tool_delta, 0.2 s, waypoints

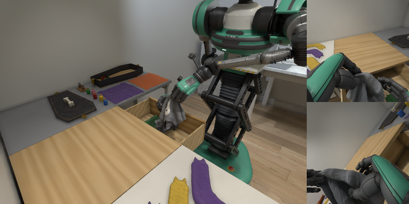R 53 491 814, -1 -2 -100, -100 0 1, 53, tips 15 13 125, 21 82 126, 4 80 125, -13 80 122, -27 82 109. L 80 408 756, -45 84 31, 71 12 70, 3, tips 15 -36 126, 21 -53 126, 4 -53 126, -12 -47 122, -27 -48 110. Base. Camera 1330, -2 50 87, 100 5 0

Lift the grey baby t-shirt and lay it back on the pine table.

R501502500500500500485t500509500i500490500m500495500r500495500l500494500 L500500500500500500497t502473489i499516494m501509496r500500500l500500500
